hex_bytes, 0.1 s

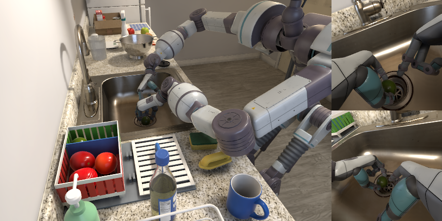R -77 670 1080, 48 69 -54, -86 25 -43, 84, tips 22 -14 152, 22 128 153, 8 54 93. L -117 709 996, -11 97 22, 97 6 23, 24, tips 21 -26 153, 23 -87 155, 9 -55 80. Base. Camera 1496, -1 55 83, 100 1 0

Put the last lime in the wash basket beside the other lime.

8017B274A7E878E81F4D18008008008008008008008008008247F678D800800800EBB800800800800800800800800800800800800
